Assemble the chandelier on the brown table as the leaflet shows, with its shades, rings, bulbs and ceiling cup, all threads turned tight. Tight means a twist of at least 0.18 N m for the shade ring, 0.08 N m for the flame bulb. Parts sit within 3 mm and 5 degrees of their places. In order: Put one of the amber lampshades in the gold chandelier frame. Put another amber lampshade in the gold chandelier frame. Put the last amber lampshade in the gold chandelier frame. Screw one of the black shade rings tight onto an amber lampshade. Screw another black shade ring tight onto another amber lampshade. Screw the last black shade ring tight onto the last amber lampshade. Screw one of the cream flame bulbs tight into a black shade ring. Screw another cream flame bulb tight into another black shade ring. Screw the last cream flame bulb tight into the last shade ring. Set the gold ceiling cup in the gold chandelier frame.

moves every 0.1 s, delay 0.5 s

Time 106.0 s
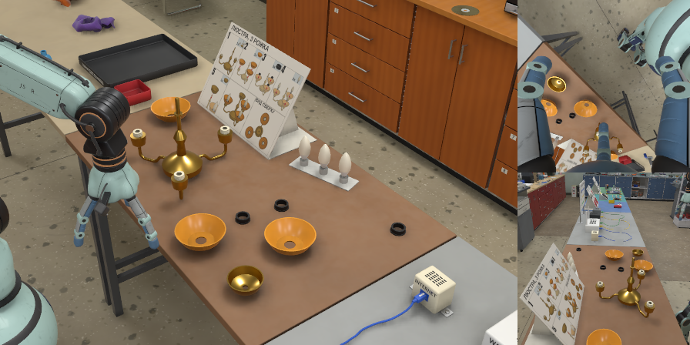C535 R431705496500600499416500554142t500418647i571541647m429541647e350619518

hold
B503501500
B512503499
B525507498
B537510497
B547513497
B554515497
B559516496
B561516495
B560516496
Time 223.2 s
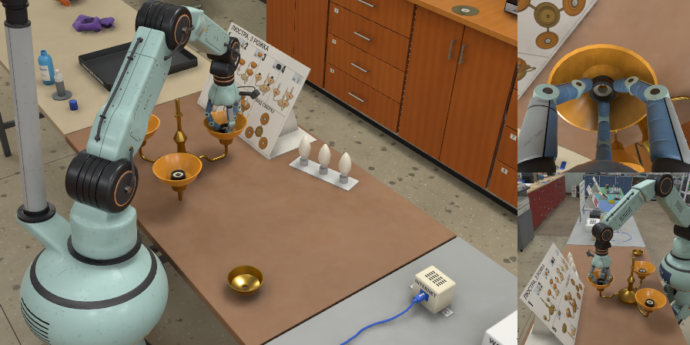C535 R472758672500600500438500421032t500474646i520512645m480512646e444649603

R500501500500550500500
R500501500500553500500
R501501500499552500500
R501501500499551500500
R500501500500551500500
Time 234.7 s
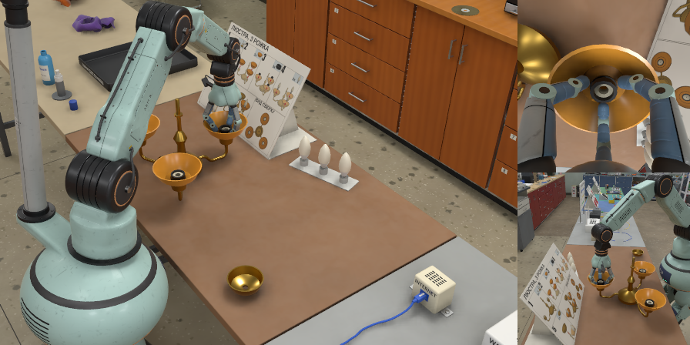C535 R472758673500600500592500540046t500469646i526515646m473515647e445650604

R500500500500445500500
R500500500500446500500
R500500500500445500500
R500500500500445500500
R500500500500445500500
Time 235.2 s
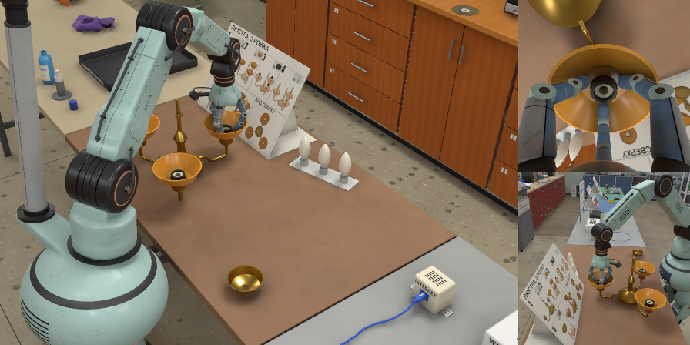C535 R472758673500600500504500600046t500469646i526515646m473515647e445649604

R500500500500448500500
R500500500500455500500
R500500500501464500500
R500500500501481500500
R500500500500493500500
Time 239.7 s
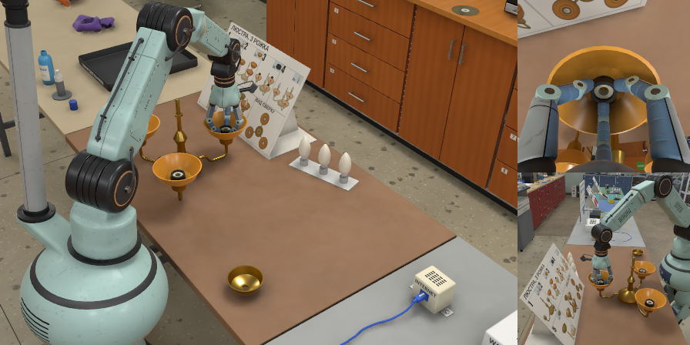C535 R472759673500600500488500401032t500476646i521512645m479512646e445650604

R500498500500498500500t500506498i492495497m508495497
R500498500500496500500t500499500i499500500m501500500
R500499500500493500500t500498500i502501500m498501500
R500499500500488500500t500496500i504502500m497502500
R500500500500477500500
R500500500500465500500
R500500500500455500500t500498500m498502500
R500500500500449500500i501500500
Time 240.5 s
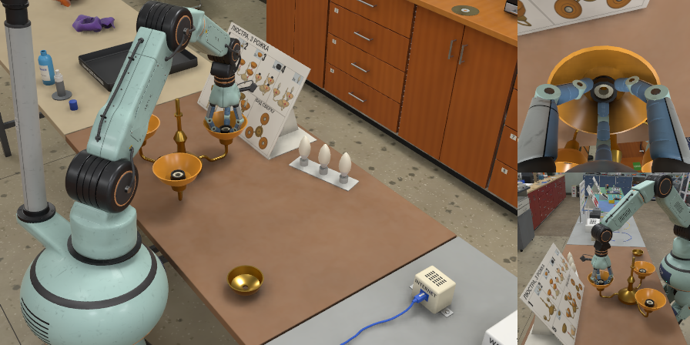C535 R472758673500600500497500400037t500474646i522514646m477512647e445650604

R500500500501447500500i502500500
R500500500501445500500m499501500
R500500500500446500500t500499500
R500500500500446500500
R500500500500445500500
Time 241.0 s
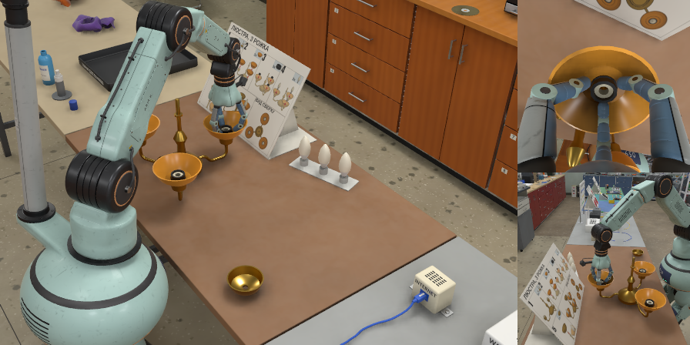C535 R472758673500600500559500419043t500470646i525515646m474515647e445650604

R500500500500446500500i500501501
R500500500500447500500
R500500500500446501500
R500500500500446501500
R500500500500446500500
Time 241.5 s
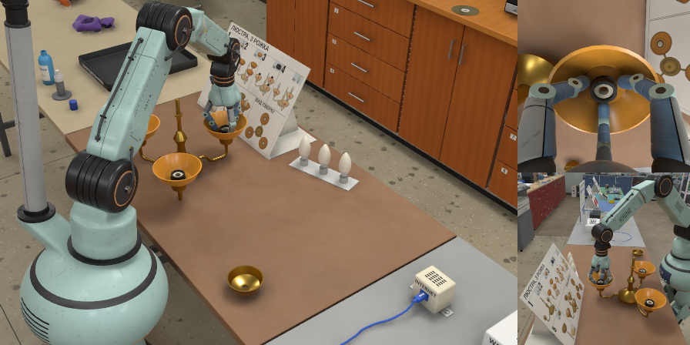C535 R472758673500600500599500510046t500469646i527515646m473516647e445650604

R500500500500446500500
R500500500500446500500
R500500500500446500500
R500500500500446500500
R500500500501446500500
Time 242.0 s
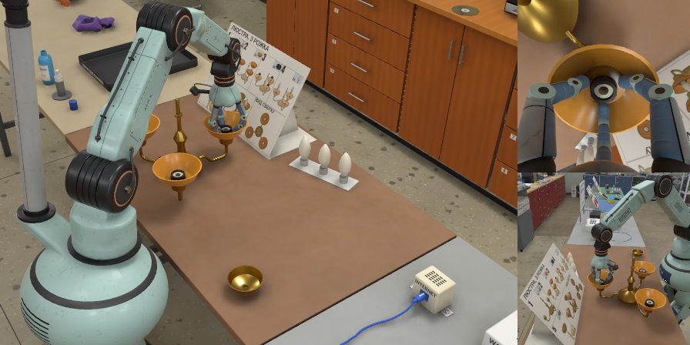C535 R472758673500600500534500594046t500469646i527516647m473516647e445650604

R500500500501446500500
R500499500500447500500
R500499500500447500500
R500500500500454500500
R500500500500464500500
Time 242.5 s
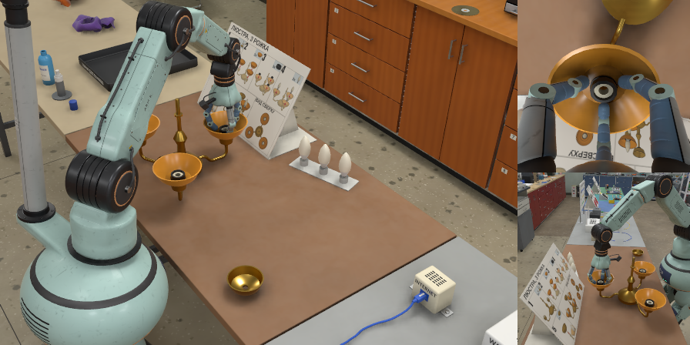C535 R472758673500600500445500583046t500469646i527516647m473516647e445650604

R500500500500480500500
R500500500500494500500
R500500500500499500500
hold
Rt500505501i494496500m505497500
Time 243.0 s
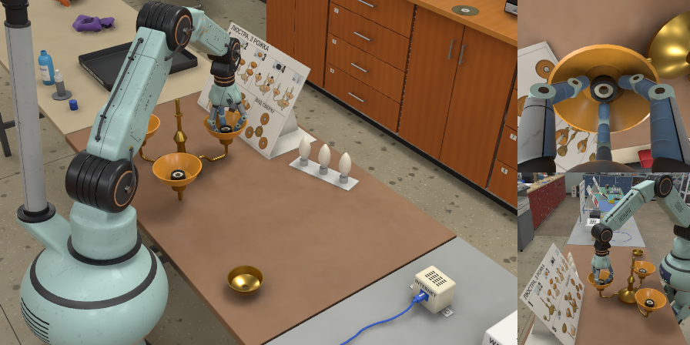C535 R472758673500600500401500511046t500469646i527516647m473516647e445650604

R500500500500502500500t500511501i489493500m510494500
R500500500500505500500t500512500m510494500
R500500500500507500500t500502499i496497498m503498499
R500501500500509500500t500506496i489494494m509494495
R500501500500518500500t500512494i482491490m515490491
R500500500500530500500t500514494i481490490m517490491
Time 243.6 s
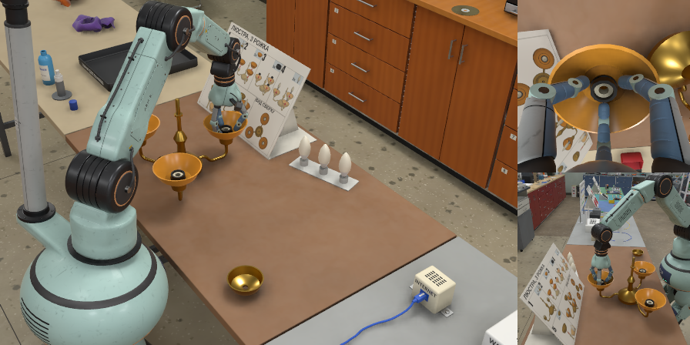C535 R472758673500600500400500505040t500472647i524514647m476514647e445650604

R500500500500542500500t500511495i484492492m513492493
R500500500500550500500t500510496i486493494m512493495
R500500500499554500500t500511495i485492492m513492493
R500499500499554500500t500513495i483491492m515491493
R500500500500556500500i482491491m516490492
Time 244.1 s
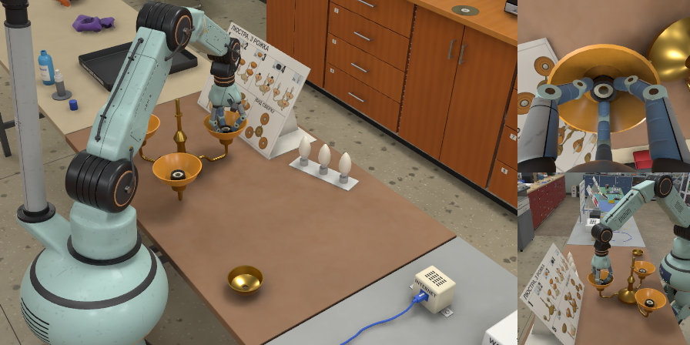C535 R472758673500600500407500536032t500475646i521512647m480512646e445650604

R500500500500556500500
R500499500500555500500
R500500500500556500500
R500500500500555500500
R500499500499555500500
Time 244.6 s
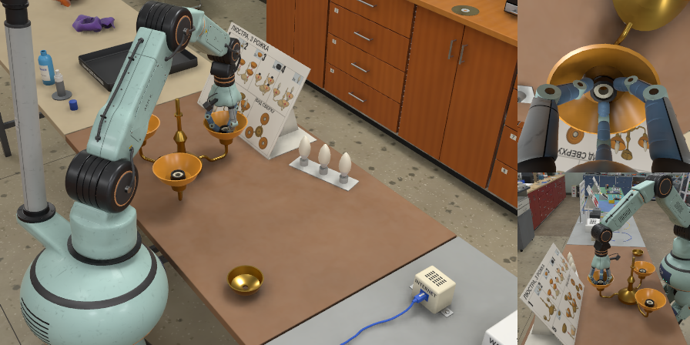C535 R472759673500600500480500598032t500475646i521512646m479512646e445650604

R500499500499554500500
R500500500500555500500
R499500500500555500500
R499499500500554500500
R500500500500556500500
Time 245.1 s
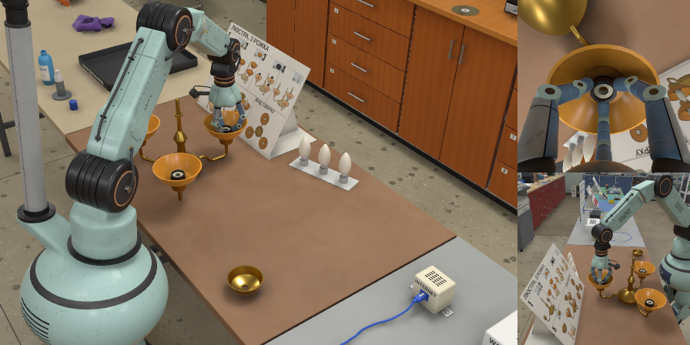C535 R472759673500600500567500574032t500475646i521512646m479512646e445650604

R500500500500555500500
R500499500500555500500
R500499500500554500500
R499500500500548500500
R500500500499543500500t500511495i486492493m514492493
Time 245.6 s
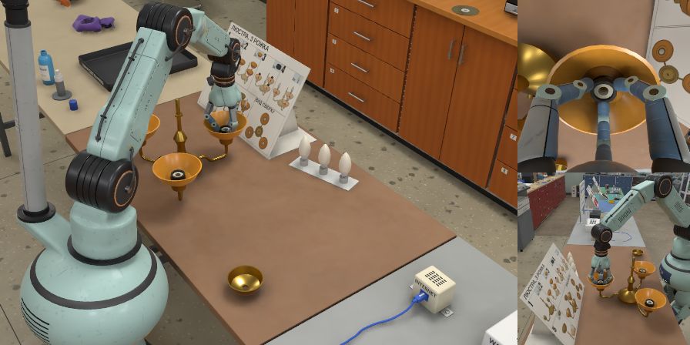C535 R472759673500600500598500480032t500476646i520512646m479512646e445650604

R500499501499536500500t500509496i486494494m511492494
R500499501500531500500t500511496i483495493m511489494
R500500500500526500500t500512495i479495491m511485492
R500500500500521500500i477496491m511482492
R500500500500512500500i477500492m510480492
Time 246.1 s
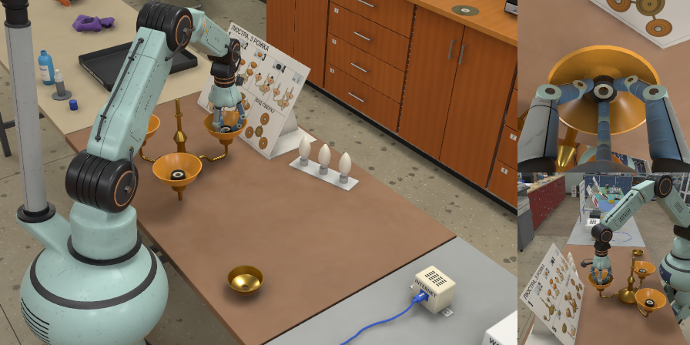C535 R472759673500600500539500408032t500476646i522510646m481513646e445650604

Rt500512495i477502492m509478492
Ri477504492m508477492
Ri476504492m508476491
Rt500509496i482500494m509483493
Rt500503499i494500499m503494499
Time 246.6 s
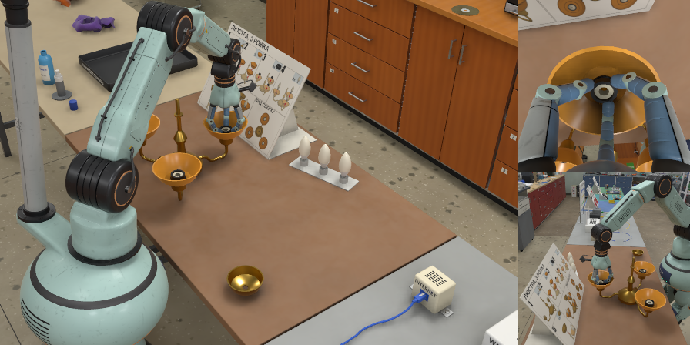C535 R473759673500600500491500400032t500476646i523505646m484518646e445650604

Rt500499500i501500500m500501500
Rt500497500i503502500m497501500
R499500500t500495500i504503500m495502500
Rt500493500i505508500m491501500
Rt500495500i503509500m492498500
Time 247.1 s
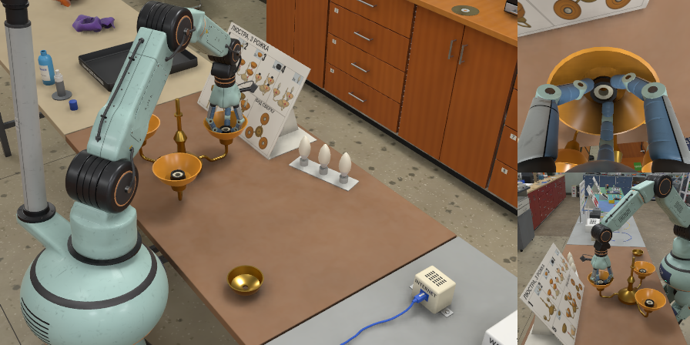C535 R473759673500600500490500400034t500475646i524505646m483519646e445650604

Ri501507500m494497500
hold
R500500500i500503501m497498501
Rm497498501
Ri500503501m497498501
hold
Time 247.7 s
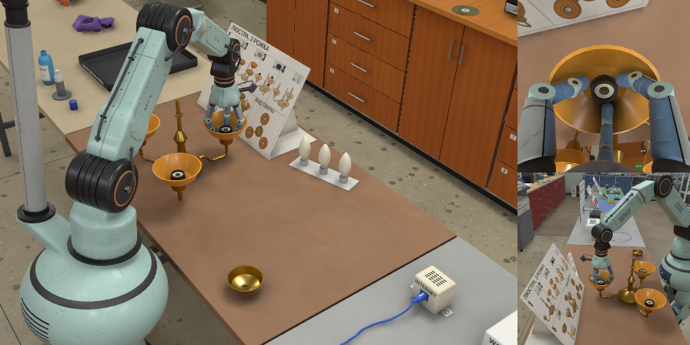C535 R472759673500600500490500401047t500468646i529513646m475519646e445650604

Rt500500501m497500501
Ri501501500
R500501500
hold
Ri502500500
Rm498501500
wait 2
R500496500500492500500t500496500i507502500m494504500
R500489500500481500500
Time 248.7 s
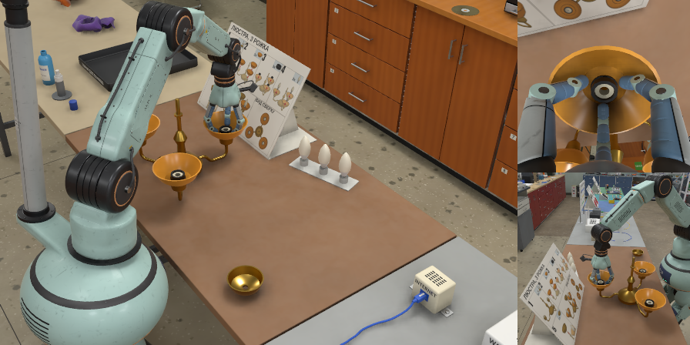C535 R472759673500600500490500401048t500468647i527517647m472515647e445650604

R500480500501467500500i507502500m494504500
R502474499501456500500i502501500m499501500
R515474497500450500500i499500500m502500500
R529479496500450500500i498499500
R538487494500450500500i498499500
R542492493500450500500
R543495493501450500500i499500500
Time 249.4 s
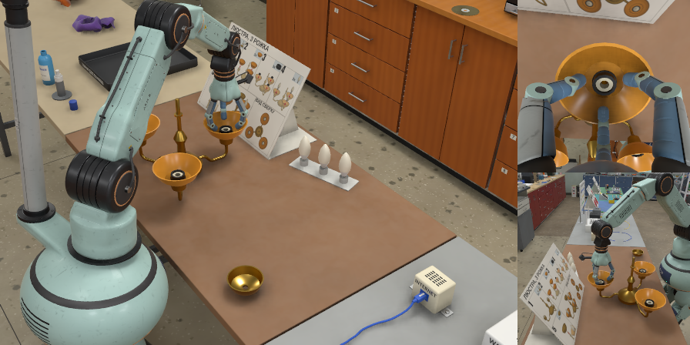C535 R473751673500600500535500406060t500464647i534519647m466519647e444647601

R543497493501450500500m500499500
R545499492500449500500
R544500492500450499500
R543502492501450499500
R543504492500449500500
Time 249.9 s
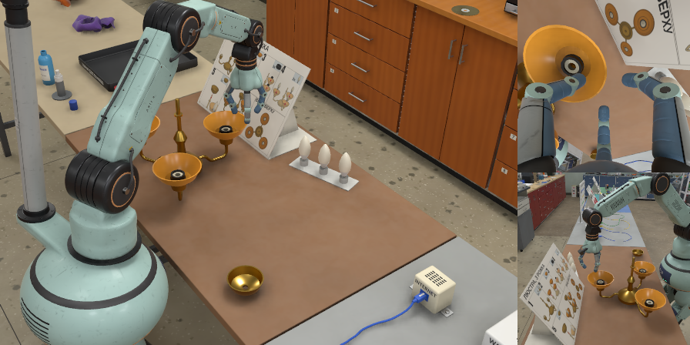C535 R493743669500600500596500474057t500464647i532518647m468519647e451649599

R542507493500450500500
R539510494501450499500
R532514495501449499500
R522516496500452499500
R513516498500462499500
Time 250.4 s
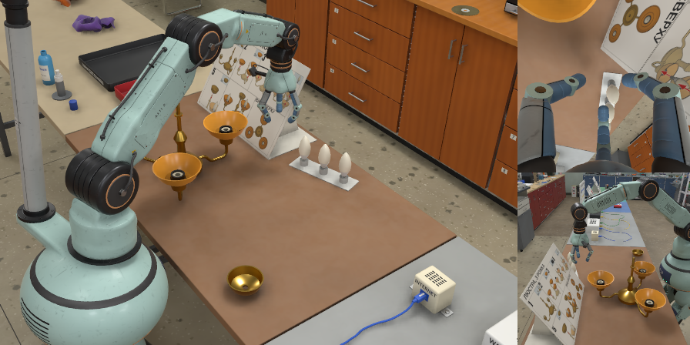C535 R517744665499600500577501564057t500464647i532518647m468518647e464659600

R505512499500475499500
R501506500500487500500
hold
hold
R499505499t500505500i496497500m505498500
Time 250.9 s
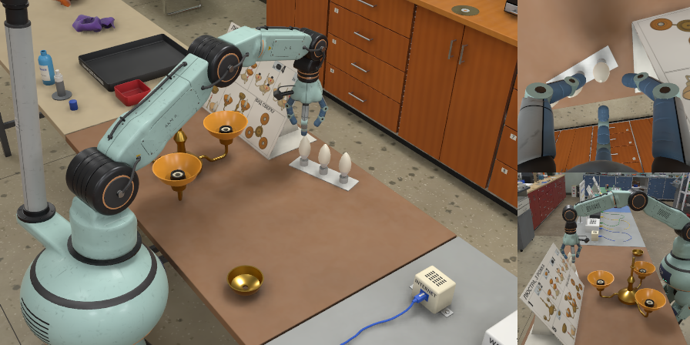C535 R532752662500600500496500600057t500464647i532518647m468518647e473671601

R498511498t500505499i495497499m506497499
R498519498t500504500i496498500m504498500
R499525499t500506498i494497498m506496498
R500527499t500501500i499500500m501500500
R500525499t500499500m499501500
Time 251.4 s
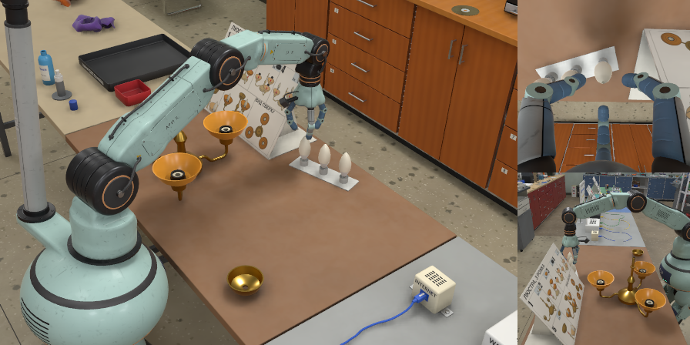C535 R532754662500600500489500599055t500465647i531518647m469518647e473672601

R500518500i502501501
R500512500
R500506500
hold
hold
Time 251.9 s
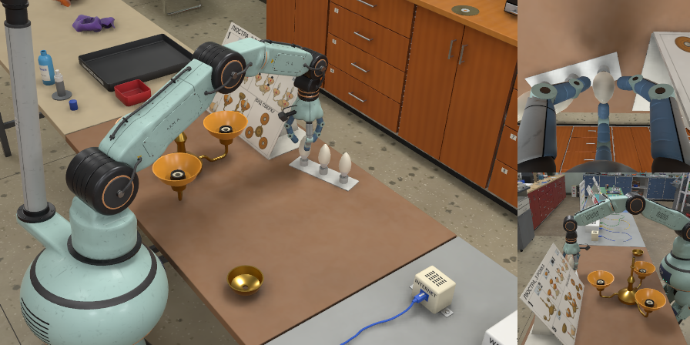C535 R531766661499600500489500599044t500470646i526515646m474515646e474676602

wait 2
Rt500511500i490494500m510494500
hold
Rt500512500i489494500m510494500
Rt500500499i498499499m501499499
Rt500503498i494496496m505497497
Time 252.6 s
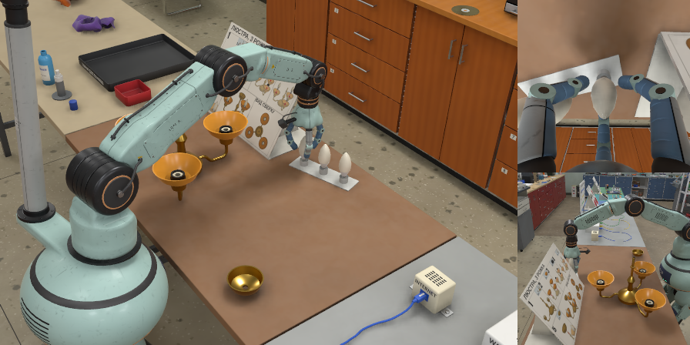C535 R531769661500600500489500599046t500469646i527516647m473516646e475677602

Rt500507496i490493494m509495495
Rm510495495
hold
Rt500508497
Ri490494495
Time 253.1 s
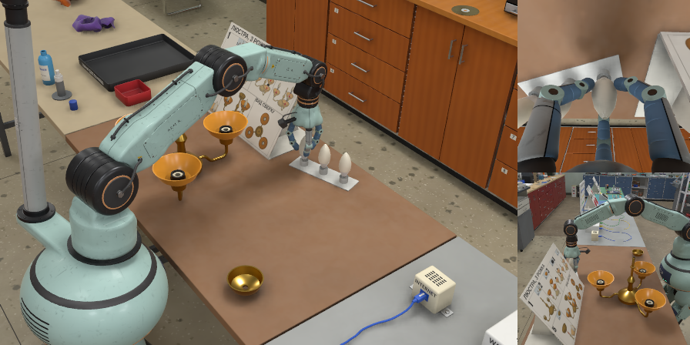C535 R531769661500600500489500599031t500476647i520512647m479512646e475677602

Rm509495496
R500496500t500509496i489494495m510495496
R500488500i489493495
R499477500500498500500m510494495
R497466501500495500500m511494495
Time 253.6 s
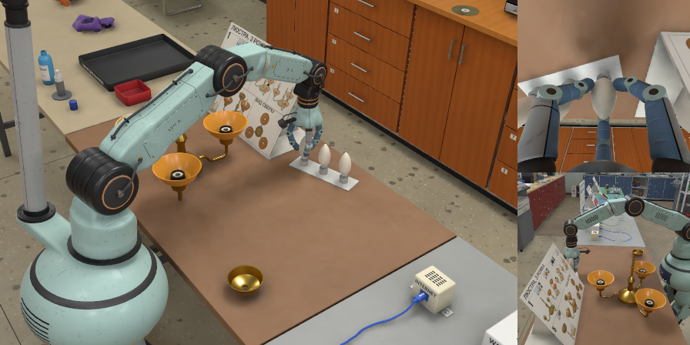C535 R531769661500600500489500599030t500477646i520511646m480511646e475677602

R490457502500484500500t500509496i488492494
R480455504500469500500
R469459506500459500500
R460464508500454500500
R454471509500453500500
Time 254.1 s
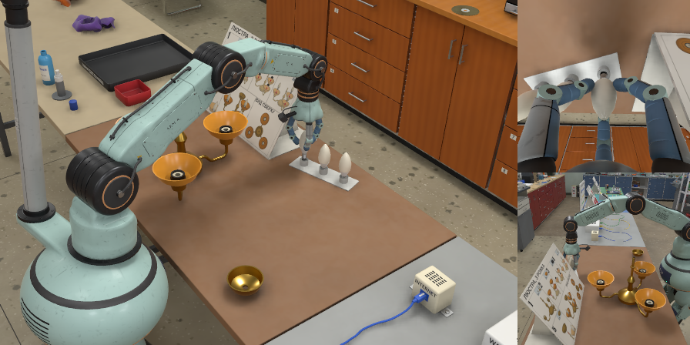C535 R530757662500600500482500598030t500477646i520511646m480511646e473672601

R451477509500453500500
R449481510500452501500
R449484510499454501500
R448488510500454500500
R446491511500453500500
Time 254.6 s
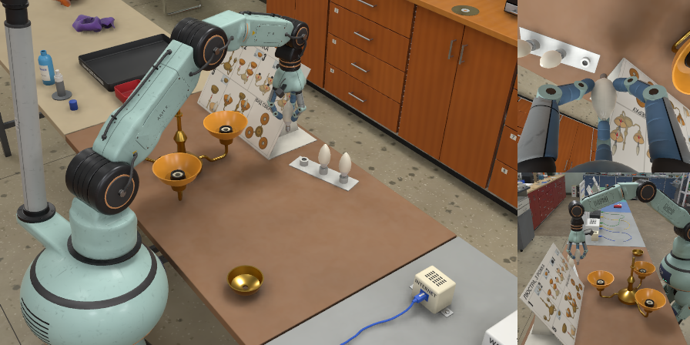C535 R510738666501600500417500556030t500477646i520511646m480512646e461655598

R451499510500452501500
R460510508500453501500
R473517505500458501500
R488517502500467501500
R498513500500478500500
